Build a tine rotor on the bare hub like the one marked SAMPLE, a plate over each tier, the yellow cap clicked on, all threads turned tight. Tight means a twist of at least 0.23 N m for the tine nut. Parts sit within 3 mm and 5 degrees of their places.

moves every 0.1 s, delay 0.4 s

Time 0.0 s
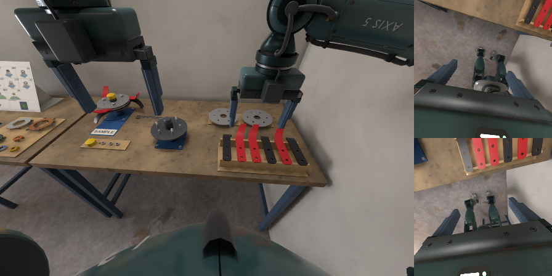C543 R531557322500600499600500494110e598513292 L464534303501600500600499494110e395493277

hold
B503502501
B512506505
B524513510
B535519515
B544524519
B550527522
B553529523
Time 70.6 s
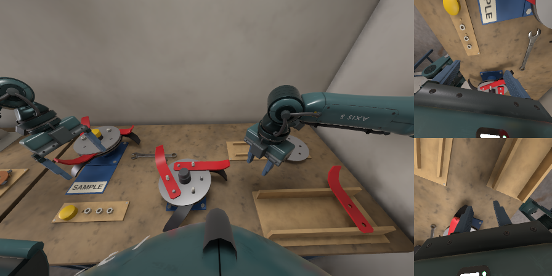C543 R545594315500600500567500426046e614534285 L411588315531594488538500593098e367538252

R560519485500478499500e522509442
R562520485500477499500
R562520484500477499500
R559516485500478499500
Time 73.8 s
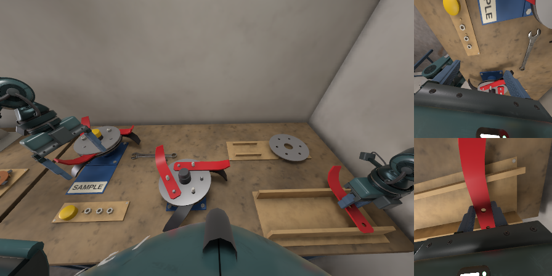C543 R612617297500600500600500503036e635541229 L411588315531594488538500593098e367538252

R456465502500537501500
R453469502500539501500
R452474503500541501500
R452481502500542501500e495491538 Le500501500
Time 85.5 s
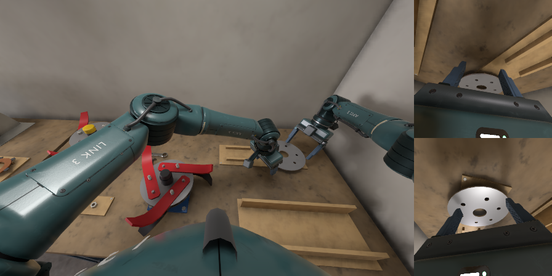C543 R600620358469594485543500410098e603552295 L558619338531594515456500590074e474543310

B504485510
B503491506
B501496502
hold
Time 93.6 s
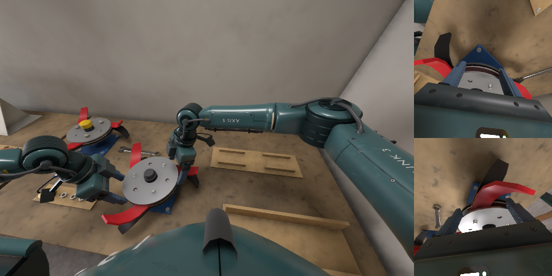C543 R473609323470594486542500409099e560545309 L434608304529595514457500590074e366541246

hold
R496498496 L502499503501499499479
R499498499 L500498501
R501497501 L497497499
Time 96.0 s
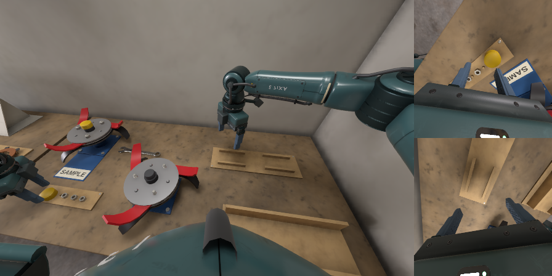C543 R520594349500600500544500410098e580530305 L356619307503600501456501590053e366543236

hold
hold
hold
hold
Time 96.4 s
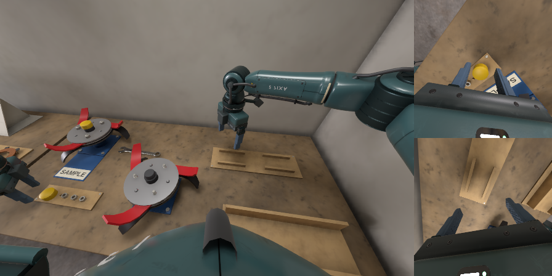C543 R520594349500600500544500410098e580530305 L349620307500600500456500590053e366543238

R499500500
hold
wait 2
L506502502
L511505505
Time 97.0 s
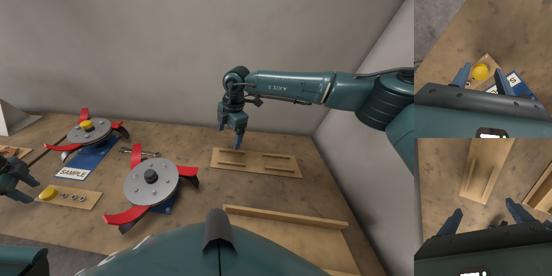C543 R520594349500600500544500410098e580530305 L350620307500600500456500590053e366543238

L514506506
L513507505
L508511503
L503516501
L500514500
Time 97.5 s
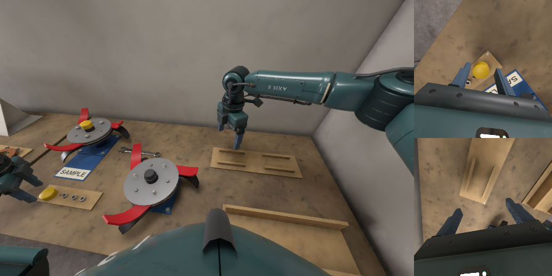C543 R520594349500600500544500410098e580530305 L353622309500600500456500590053e366542240

L500510501
L500505500
hold
hold
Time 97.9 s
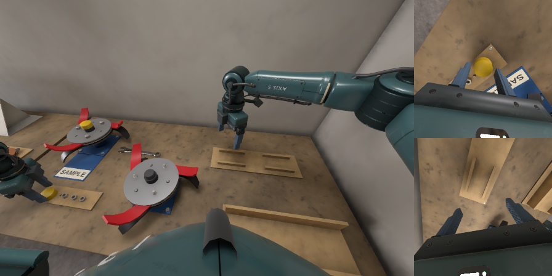C543 R520594349500600500544500410098e580530305 L356627310500600500456500590053e366542243

hold
L500500500500501500483
hold
hold
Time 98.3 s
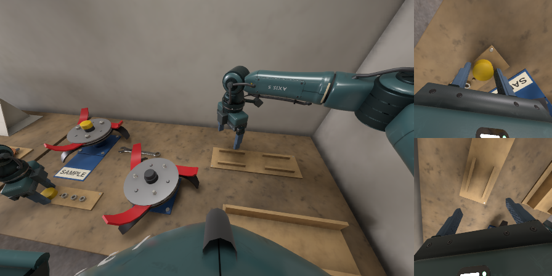C543 R520594349500600500544500410098e580530306 L356629310500600500456500590053e366542244

hold
L500498500
L502492500
L506484500500499500493
L518470501500499500504
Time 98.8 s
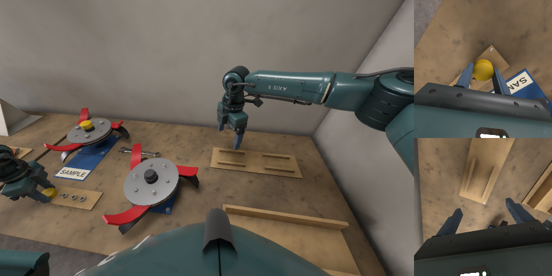C543 R520594349500600500544500410098e580530305 L356629310500600500456500590042e366542243

L532458502
L546451502
L557449502500500499500
L562453503
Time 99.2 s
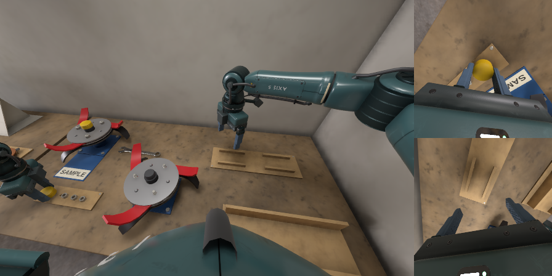C543 R520594349500600500544500410098e580530305 L358624310500600500456500590041e366542240

L563460503
L564474503
L563488503
L564496503
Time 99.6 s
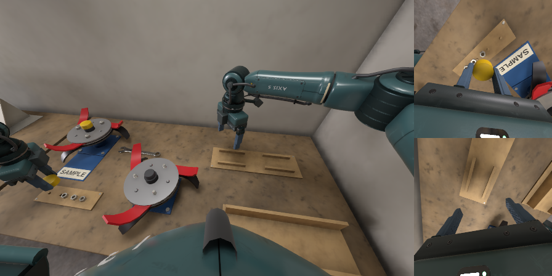C543 R520594349500600500544500410098e580530306 L378603311500600501456499590041e366542238

L564499503e509488541
L565500502e513486547
L563500502e518486550
L563501502e523486552
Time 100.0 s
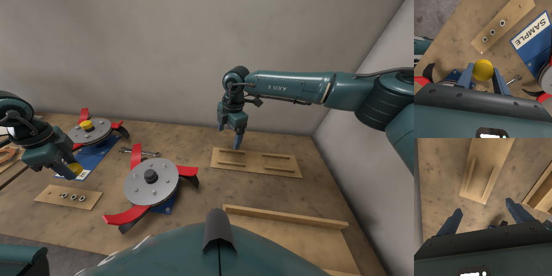C543 R520594349500600500544500410098e580530306 L405593312499600500456500590041e367539251

L561501503e529486552
L551503502
L538505501
L523507501
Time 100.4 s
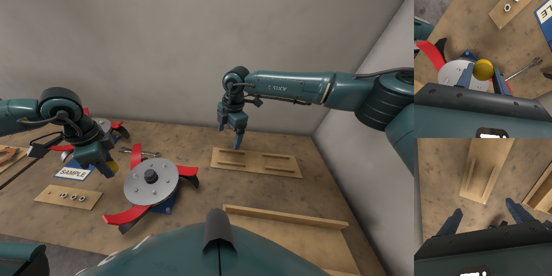C543 R520594349500600500544500410098e580530305 L433593313500600500456500590041e374532273

L510507501
L503505501
hold
hold
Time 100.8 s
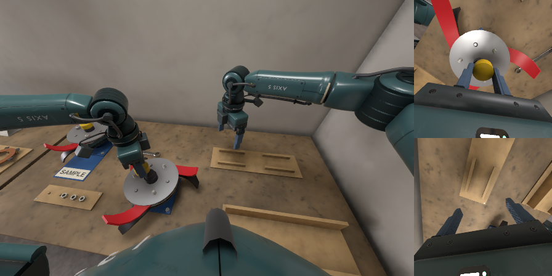C543 R520594349500600500544500410098e580530305 L453594314500600499456500590041e385530288

hold
L498501499
L497503498
L497505499
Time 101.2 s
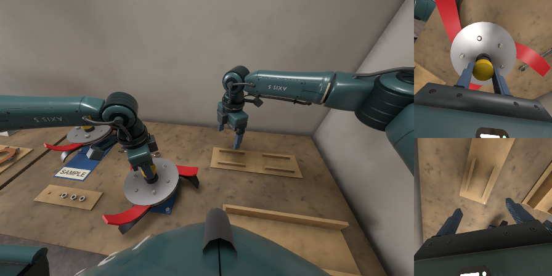C543 R520594349500600500544500410098e580530305 L454596314500600500456501590041e385530289

L499506500
L500506500
L500506500
L500507500
L500507500
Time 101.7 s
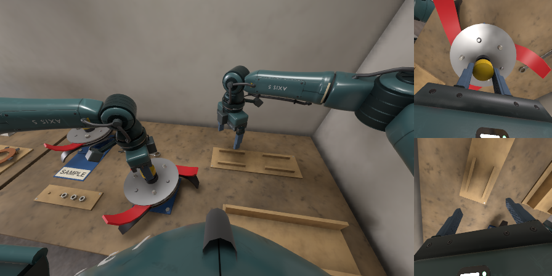C543 R520594349500600500544500410098e580530306 L453598314500600500456500590041e384531288

L500506500
L500505500
L500507500
L500509500500500500500
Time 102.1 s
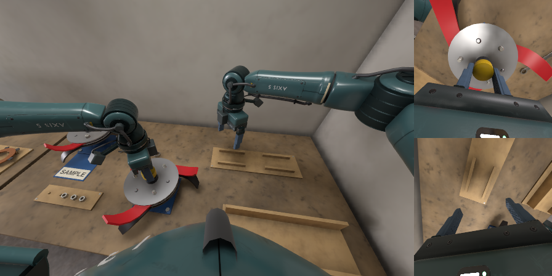C543 R520594349500600500544500410098e580530305 L453600314500600499456501590041e385533289

hold
hold
hold
L499506500
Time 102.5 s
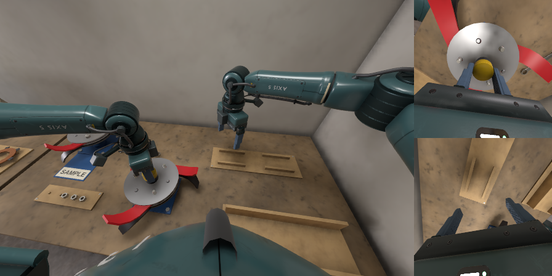C543 R520594349500600500544500410098e580531306 L453601314500600500456500590041e385533289

L499503500
L499501500
L499499500
L499498500
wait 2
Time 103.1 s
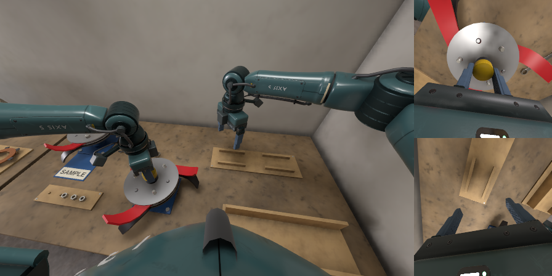C543 R520594349500600500544500410098e580530306 L453601314500600500456500590041e385533289

L500500500
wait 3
L500500500500500500510
L500500500500500500507
hold
hold
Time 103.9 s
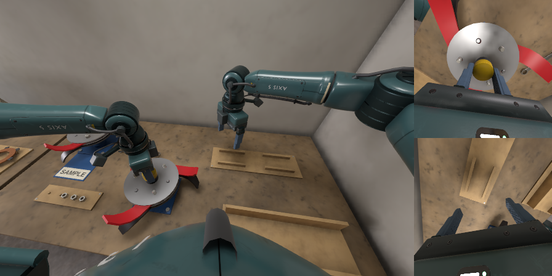C543 R520594349500600500544500410098e580530305 L454601314500600500456500590041e385533289

L500497500
L499490500
L498484499
L498480499500498500500
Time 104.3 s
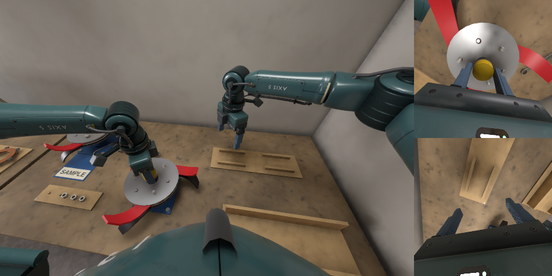C543 R520594349500600500544500410098e580530305 L454601314500600500456500590048e385533289

L493482499500493500500
L483490497500484500500
L472498495500473500500
L461504493500463500500
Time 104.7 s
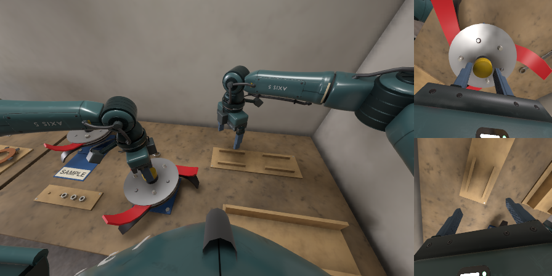C543 R520594349500600500544500410098e580530305 L453596314500600500456500590048e384531287

L454510492500457500500
L451518492500454500500
L452525491500454500500
L452530491500454501500
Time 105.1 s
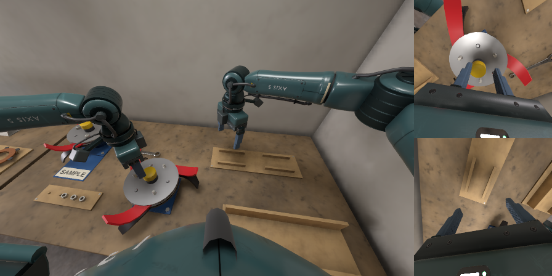C543 R520594349500600500544500410098e580530305 L444593312500600500431500572048e376532276

L451534491500454501500
L451535492500454500500
L453533492500455500500
L456528492500458501500
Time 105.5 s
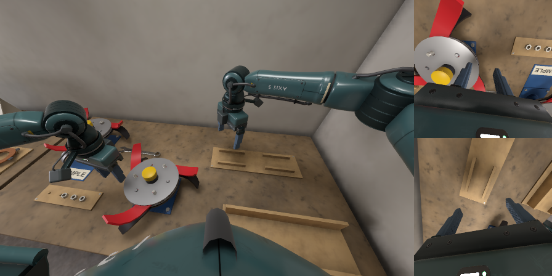C543 R520594349500600500544500410098e580530305 L423601308501600500401501511048e368539256

L463522493501465501500e500504479
L474515495501475500500e501504485
L485508497500486500500e501502493
L494503500500495501500e500500498
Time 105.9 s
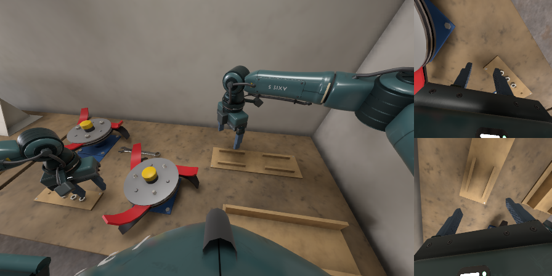C543 R520594349500600500544500410098e580530305 L403616304501600500416500445048e366541242

L499501500500499501500
L500500500500500500500
hold
hold
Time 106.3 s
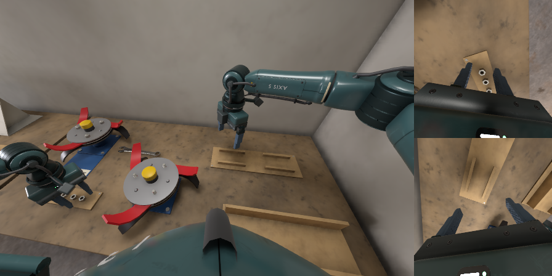C543 R520594349500600500544500410098e580530305 L393621303500600500438500421048e366542238

L497502503500502500478
L495504505500504500500
L494505505500505500500
L493505505500504500500
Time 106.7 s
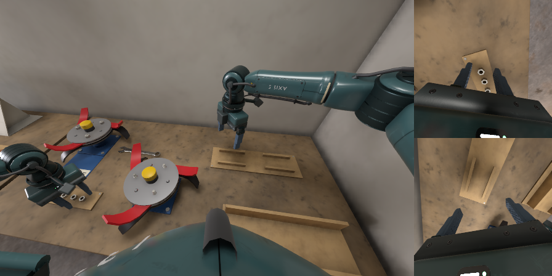C543 R520594349500600500544500410098e580530305 L393622303500600500439500421048e366542238

L493506505500504500500
L494506504500504500500
L497509502
L499512501500501500500
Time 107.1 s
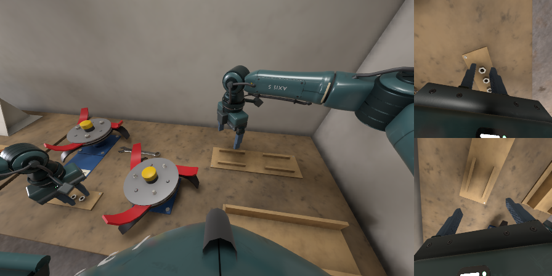C543 R520594349500600500544500410098e580530305 L390623304500600500434500424026e366542239

L500510500
L500506500
L500503500
hold
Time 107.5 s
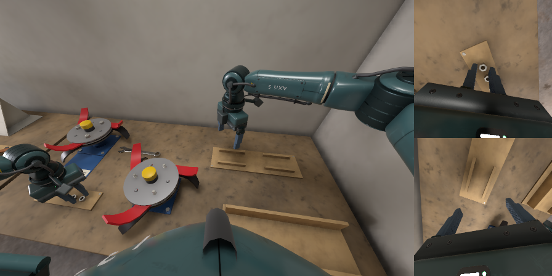C543 R520594349500600500544500410098e580530305 L388627306500600500431500427026e366542242

hold
L500500500500500500484
hold
hold
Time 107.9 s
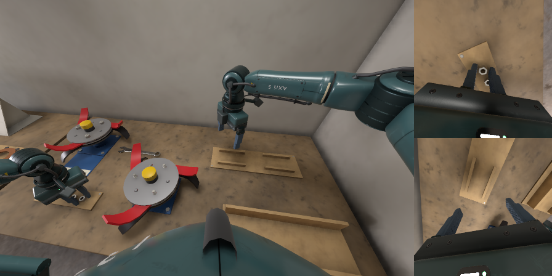C543 R520594349500600500544500410098e580530305 L388629306500600500431500428026e366542243

hold
L500499500
L500493500500500500493
L501485500
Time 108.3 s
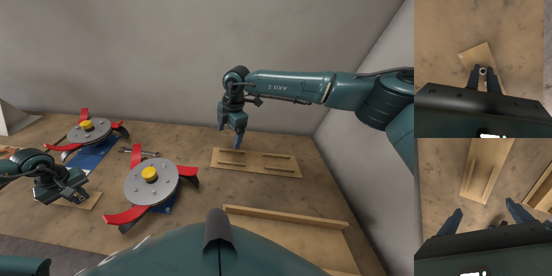C543 R520594349500600500544500410098e580530305 L388629306500600500431500428016e366542243

L506472501
L514461502
L527455504500499500500
L541454506
L551461508
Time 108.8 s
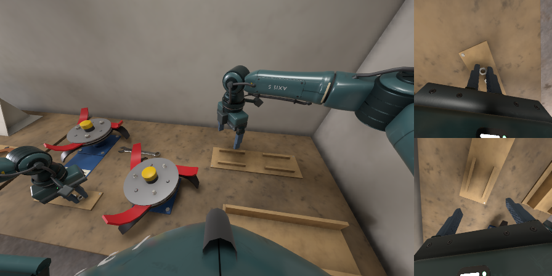C543 R520594349500600500544500410098e580530305 L389624306500600500431500428016e366542240

L557471509499499500500
L560484509e510489549
L559494509e514488552
L555499508e517489550
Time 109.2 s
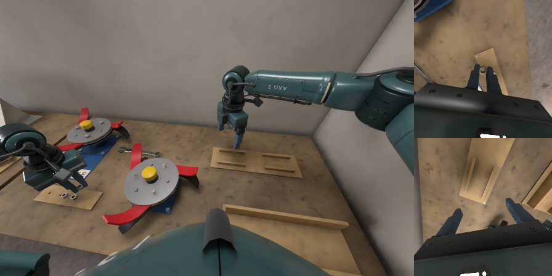C543 R520594349500600500544500410098e580530306 L402605308500600501432501427016e366540246

L548500507500499499500e518490543
L533500504
L518500502
L509500501
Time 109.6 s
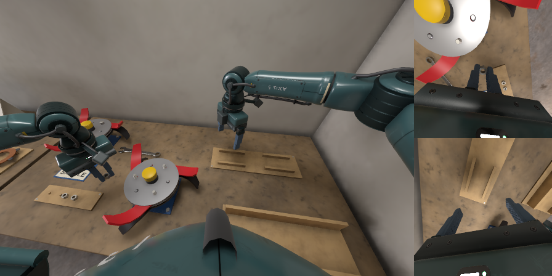C543 R520594349500600500544500410098e580531306 L428599312499600500432499427016e372536268

L504500501
L502500501
hold
hold
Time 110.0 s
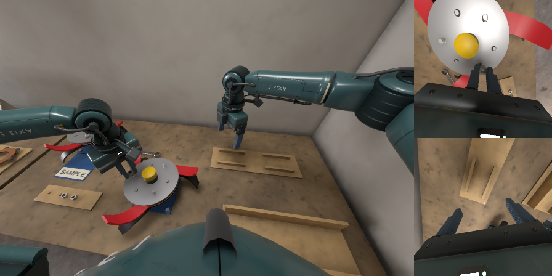C543 R520594349500600500544500410098e580530305 L440599313500600500433500426016e376534277

hold
L499501501
L498503501
L498504502
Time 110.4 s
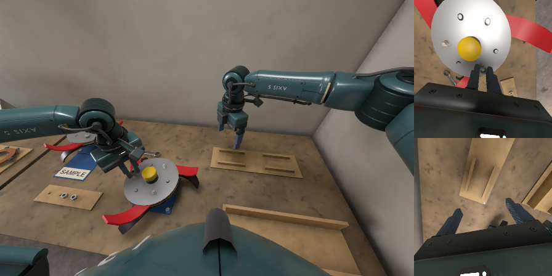C543 R520594349500600500544500410098e580530305 L441599314500600500433500426016e377534278

L498503502
L498503502
L498503502
L498504501
L499505500
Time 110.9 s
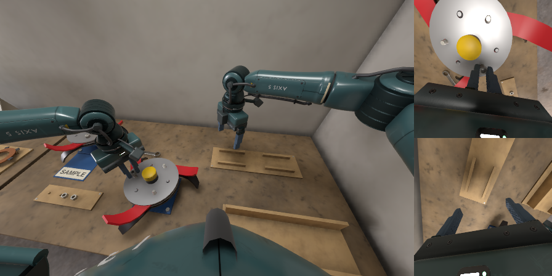C543 R520594349500600500544500410098e580530305 L440601315500600500433500426016e377534278

L500505500
L500505500
L500506500
L500506500
